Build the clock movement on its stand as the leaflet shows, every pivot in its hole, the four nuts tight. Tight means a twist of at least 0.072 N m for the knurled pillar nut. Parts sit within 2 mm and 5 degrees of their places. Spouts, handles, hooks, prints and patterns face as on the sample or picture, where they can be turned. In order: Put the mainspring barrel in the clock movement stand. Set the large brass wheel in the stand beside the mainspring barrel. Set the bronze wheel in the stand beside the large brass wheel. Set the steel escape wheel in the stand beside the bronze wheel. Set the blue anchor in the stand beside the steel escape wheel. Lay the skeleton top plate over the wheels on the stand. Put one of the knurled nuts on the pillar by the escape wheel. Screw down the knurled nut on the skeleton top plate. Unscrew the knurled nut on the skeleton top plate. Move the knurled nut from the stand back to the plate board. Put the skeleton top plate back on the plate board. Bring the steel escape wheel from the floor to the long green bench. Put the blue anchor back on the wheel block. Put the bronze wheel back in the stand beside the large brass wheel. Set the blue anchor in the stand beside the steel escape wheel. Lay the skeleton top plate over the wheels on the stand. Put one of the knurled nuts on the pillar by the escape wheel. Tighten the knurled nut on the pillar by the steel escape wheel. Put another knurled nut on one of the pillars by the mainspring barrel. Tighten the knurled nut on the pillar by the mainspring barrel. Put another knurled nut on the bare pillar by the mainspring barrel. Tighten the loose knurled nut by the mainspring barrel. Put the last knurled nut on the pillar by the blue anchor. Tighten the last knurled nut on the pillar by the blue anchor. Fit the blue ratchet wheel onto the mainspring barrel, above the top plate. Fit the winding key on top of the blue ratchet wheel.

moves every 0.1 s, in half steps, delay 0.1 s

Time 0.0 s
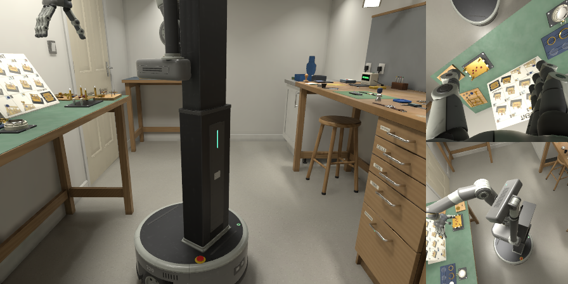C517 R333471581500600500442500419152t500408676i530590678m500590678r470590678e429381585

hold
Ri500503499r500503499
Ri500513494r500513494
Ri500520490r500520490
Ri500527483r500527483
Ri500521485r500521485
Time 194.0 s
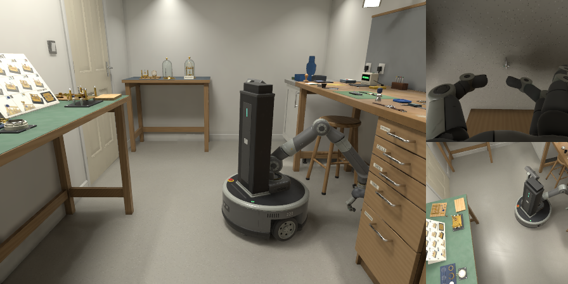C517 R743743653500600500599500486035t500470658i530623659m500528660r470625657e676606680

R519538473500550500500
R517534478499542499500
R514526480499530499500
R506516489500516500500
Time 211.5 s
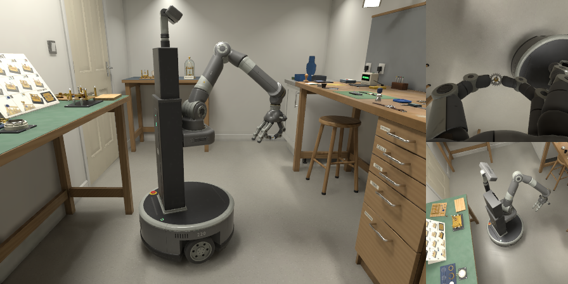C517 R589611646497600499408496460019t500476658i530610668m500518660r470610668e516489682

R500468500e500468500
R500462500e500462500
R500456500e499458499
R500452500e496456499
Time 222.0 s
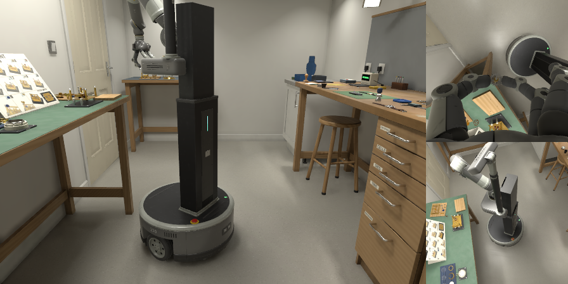C517 R379514742503600498586496450019t500476657i530610668m500518660r470610668e393391661

R479510470500486500500
R463516447500476500500
R449520430500468500500
R439526414500462500500
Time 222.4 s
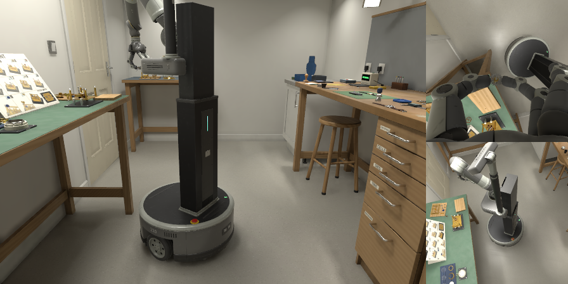C517 R371517731503600499594496465019t500476657i530610668m500518660r470610668e394390656

R434532406500458500500
R432536404500458500500t500502500i500499501m500496499r500499501
R431536406500458500500i500498502m500495498r500498502
R434538408499458501500i500496503r500496503
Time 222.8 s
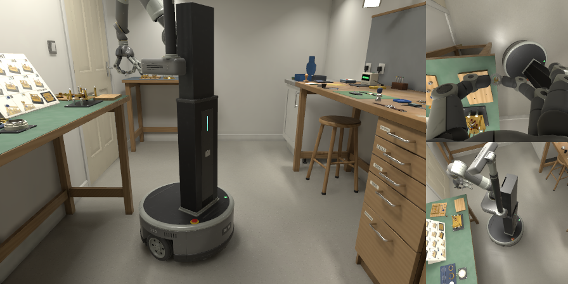C517 R356525710504600500600496497019t500476658i530610668m500518660r470610668e393391647

R439542414499462501500t500504499i500494503m500494498r500495503
R453542431499470501500i500495503
R465538450499478501500i500495503r500496502
R482532476500488503500r500496502
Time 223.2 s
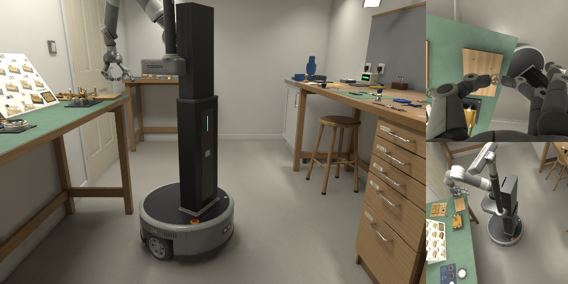C517 R345534694504600501598496521018t500476658i530604672m500518661r470605671e388394642

R494524491
R500512500500500500500
Rt500502499i500501499m500496498
R501500501i500504498r500504498
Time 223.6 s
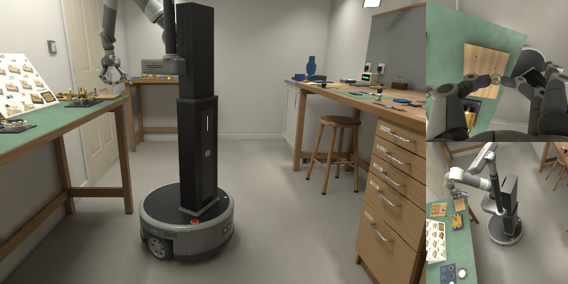C517 R344537693504600501597496523018t500476658i530601673m500518661r470602673e386396642

Ri500506496r500506497
Ri500506496r500506496
Rr500504497
R500502500510500502500e507496490
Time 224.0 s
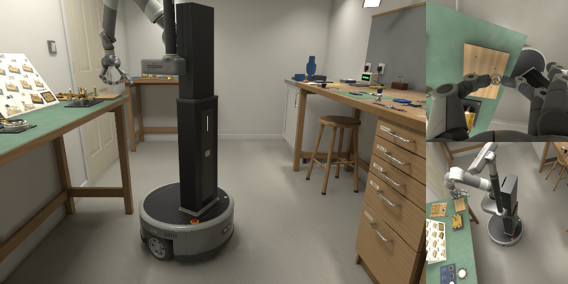C517 R345537693504600501597496523018t500476658i530608669m500518661r470608669e386396642

R500504497525500506500i500502499r500502499
R502506493538500508500
R502506490541500508500
R500508492541500508500
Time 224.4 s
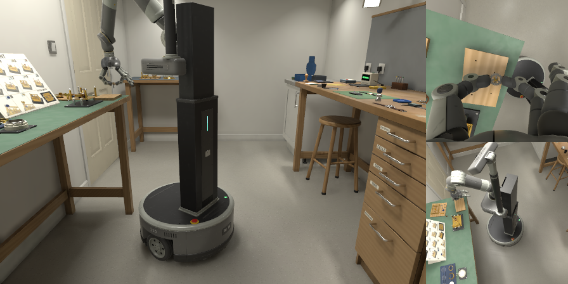C517 R345538693499597524597496522018t500476658i530610668m500518661r470610668e389397628

R501510496544502508500t500503499i500498501m500495498r500498501
R501510496544502508500i500496502m500495497r500496502
R500508494541500508500i500494503m500494497r500494503
R501508496538500508500i500494503r500495503
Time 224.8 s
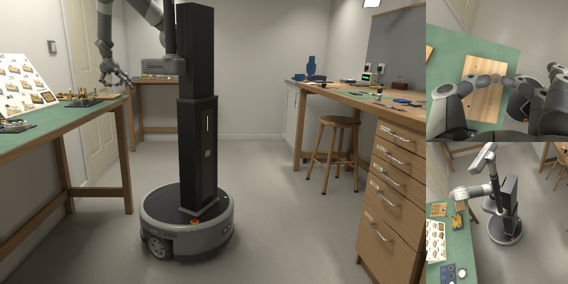C517 R345540693494585553598495520018t500476658i530606670m500518660r470606670e389412599

R500508497537500506500i500495503r500495503
R501506496535500508500t500504498
R501506496534500506500
R501508499531502506500e538622419
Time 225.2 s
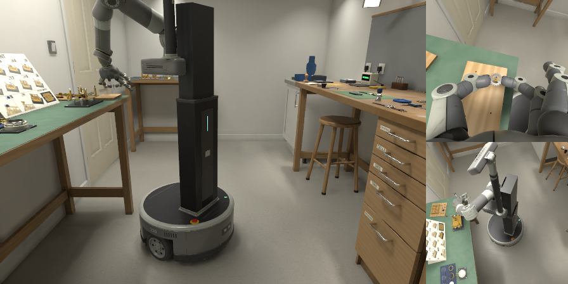C517 R345541692490568573598495518018t500476658i530601673m500518660r470602673e395438574

R500514500518502505500e523588452
R500516500507500502500t500503499i500499501m500495498r500499501e510552479
R500510500i500501500r500500501e504522490
Rt500502499i500503498m500496498r500503498e501506496
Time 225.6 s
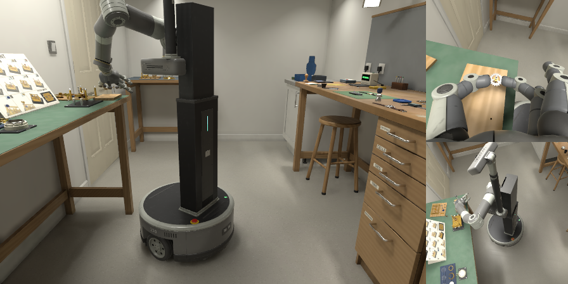C517 R345544692489561579598496517018t500476658i530601673m500518660r470601673e399451567

R501500501500500500500i500506497r500505497e499498501
Ri500506496r500506496e499498501
Ri500505497r500506497
R500500500
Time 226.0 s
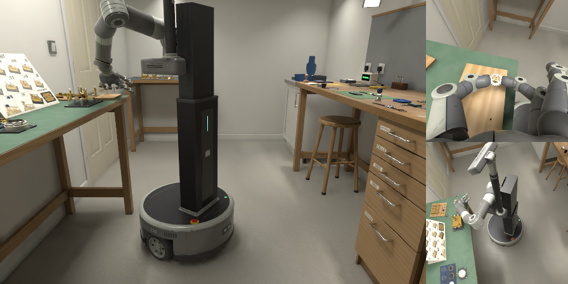C517 R345544693489561579598496517018t500476658i530608669m500518660r470608670e399451567

R499502499
R500506497i500502499r500501499
R499508496
R499508499
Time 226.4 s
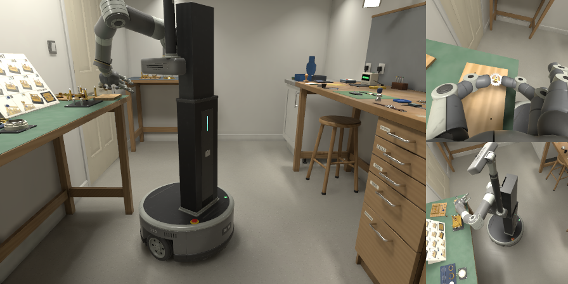C517 R344545692489561579598496517018t500476658i530610668m500518660r470610668e399452567

R500508500
hold
hold
R500502500
R500506500
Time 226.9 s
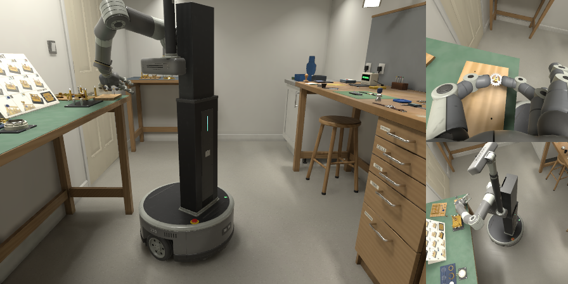C517 R344546692489561579598496517018t500476658i530610668m500518660r470610668e398453567

R500506500
R500506500
hold
hold
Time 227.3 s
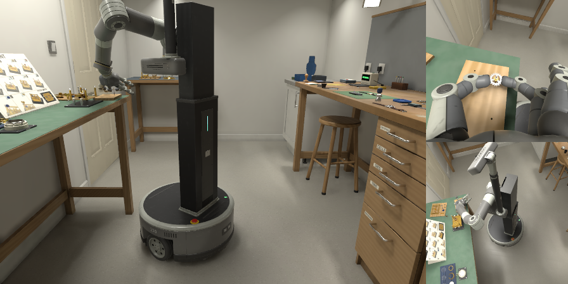C517 R344547692489561579598496517016t500476658i530610668m500516659r470610668e398454567

Rt500502500m500498500
hold
Rt500505501i500514489m500497502r500514489
Rt500505500m500497501
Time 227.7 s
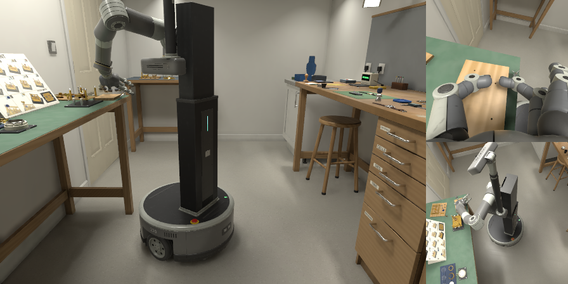C517 R344547692489561579598496517011t500478658i530611668m500513659r470611668e398454567

Rt500505500m500496501
Rt500505500m500495500
Rt500505500
Rt500504500m500497500
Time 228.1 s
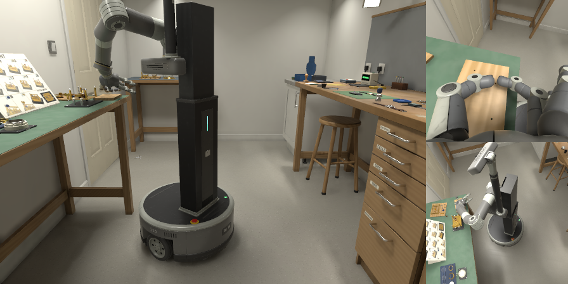C517 R344547692489561579598496517001t500484658i530624657m500509660r470624657e398454567

Rt500504500
Rt500505500
Rt500501499m500498499
Rt500501499i500496504m500496498r500496504
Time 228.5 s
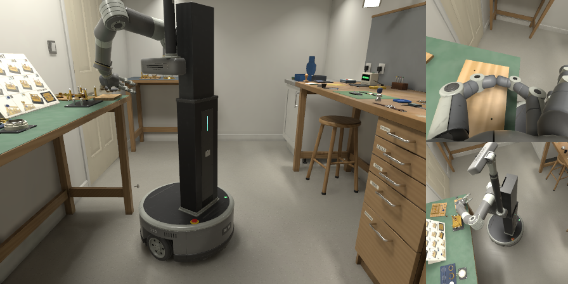C517 R344547692489561579598496517000t500488659i530624657m500508661r470624657e398454567

Rt500501498i500494505r500494505
Ri500493506r500493506
Ri500495504r500495504
Rt500502499i500494504r500494504
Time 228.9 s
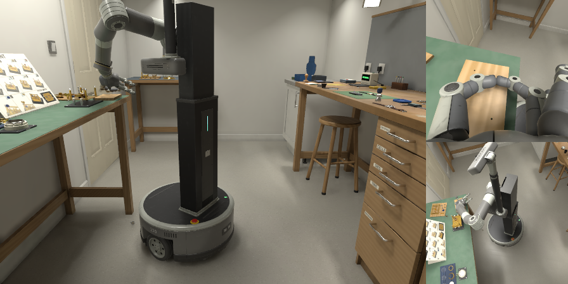C517 R344547692489561579598496517000t500487658i530618662m500507660r470618663e398454567

hold
Ri500495503r500496503
Ri500497502r500497502
Rt500501499m500497498
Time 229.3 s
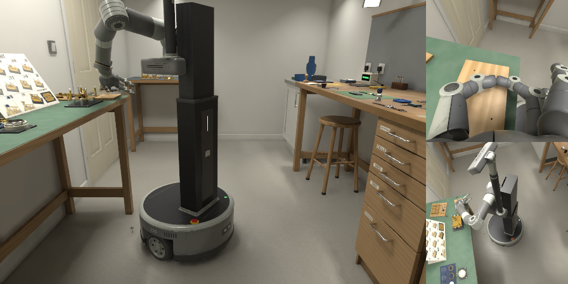C517 R344547692489561579598496517000t500487658i530612667m500507660r470613666e398454567

hold
hold
hold
hold
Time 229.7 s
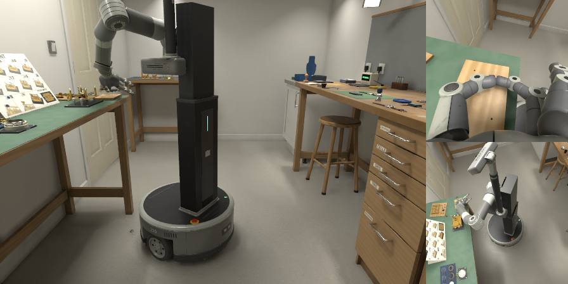C517 R344547692489561579598496517000t500487658i530611668m500507660r470610668e398454567

R503484500t500501499m500498498
R507468502497500500500t500498499i500503498m500502499r500503498
R520460503489500497500t500491501i500509494m500511500r500509493e500424523
R534456506479500495500t500486501i500512491m500517501r500513491e496384542
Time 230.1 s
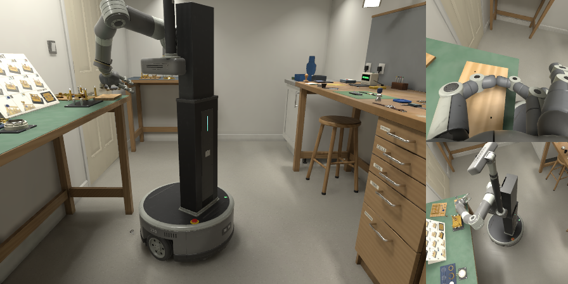C517 R346543692489562577598496517000t500486657i530612667m500508659r470612667e399445569

R540464506473500495500i500511492m500515501r500511492e495368564
R544476505470500495500r500507495e493368582
R544484508469500494500e494378592
R545486509466500494500t500499500m500501500e498386602
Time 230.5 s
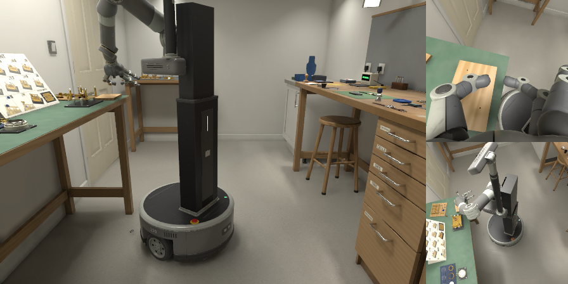C517 R355536692491577563598496519027t500474658i530624657m500524660r470625657e398416586

R548488509463500494500e504394610
R549488508462498492500
R551488506462498492500r500502498
R555486508462500492500
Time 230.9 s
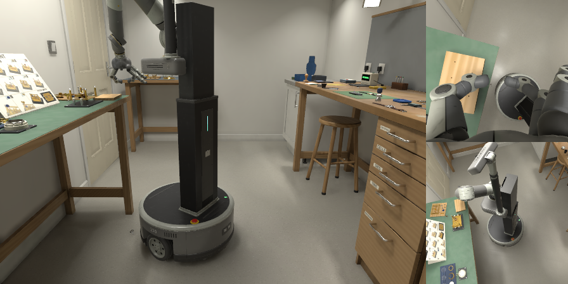C517 R365534694495592539598496521028t500473658i530624658m500525660r470623659e400394612

R555486508465500492500
R545490506473500492500
R532494505482500495500
R517496500
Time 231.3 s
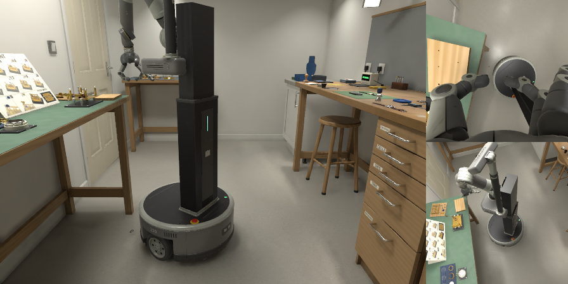C517 R376531695499599517597497523028t500473658i530624658m500525660r470623659e406385629

hold
hold
hold
R489498489499500499500
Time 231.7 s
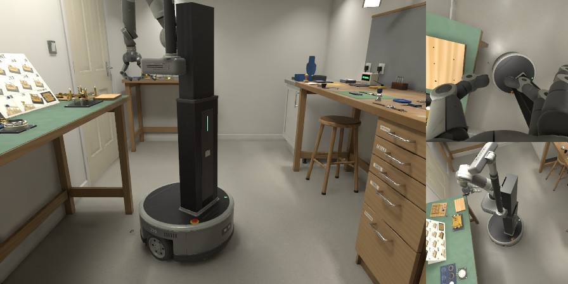C517 R378531694500599515597497523028t500473658i530624658m500525660r470623659e406385630

R476496476
R460492458497500500500
R447490443496502499500
R436488428496504499500
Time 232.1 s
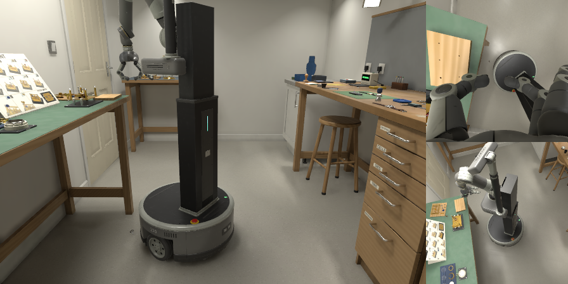C517 R371530687500599513597497522028t500473658i530624658m500525660r470623659e406387622

R425486420494502500500
R424486415493502498500
R424488415493502498500
R422488417492502500500
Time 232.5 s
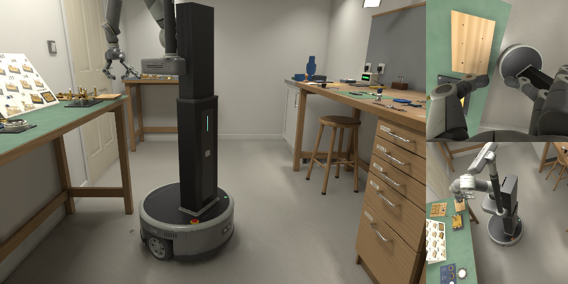C517 R355527669502600509598496520028t500473658i530624658m500525660r470623659e405393610

R421490415493502501500
R422492417493502501500
R424494415492502500500
R428496422493504498500
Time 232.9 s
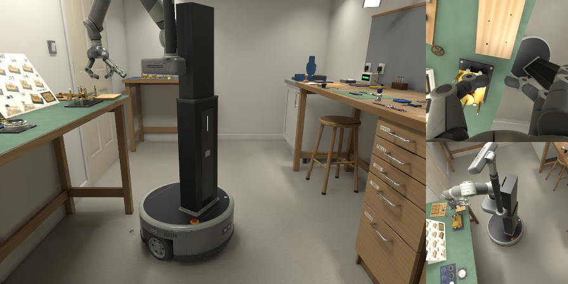C517 R338525650503600505598496518028t500473658i530624658m500525660r470623659e402399602

R435502430494504500500
R450508445
R465514464496500501500
R483518483r500503497
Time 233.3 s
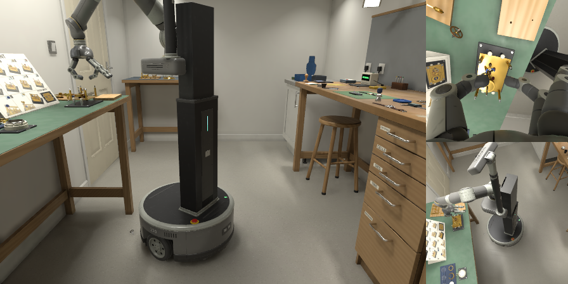C517 R325526636504600502599496516028t500473658i530624658m500525660r470623659e397405598

R494518497
R499512501
hold
hold
